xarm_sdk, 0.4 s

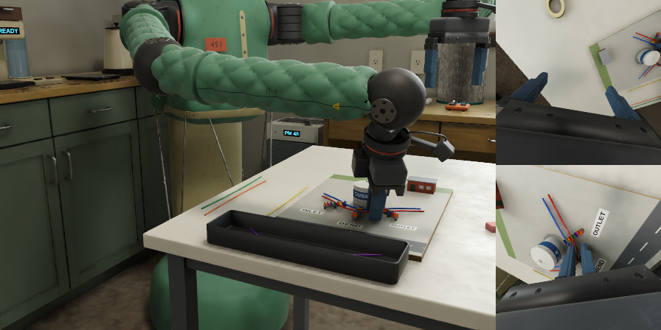R 982 -37 766, -33 14 -93, 86 -37 -36, 11. L 856 233 960, 0 0 -100, 0 -100 0, 110. Camera 1622 -517 1048, -90 35 -25, 37 93 -1
right.set_servo_cartesian([982.2, -37.1, 766.3, -158.9, 0.0, 66.8])
right.set_gripper_position(88)
left.set_servo_cartesian([856.1, 232.6, 960.0, -179.9, 0.1, 0.0])
left.set_gripper_position(850)

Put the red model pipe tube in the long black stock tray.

right.set_servo_cartesian([982.2, -37.3, 766.4, -158.9, 0.1, 66.8])
right.set_gripper_position(18)
left.set_servo_cartesian([856.2, 232.5, 959.9, -179.9, 0.0, 0.0])
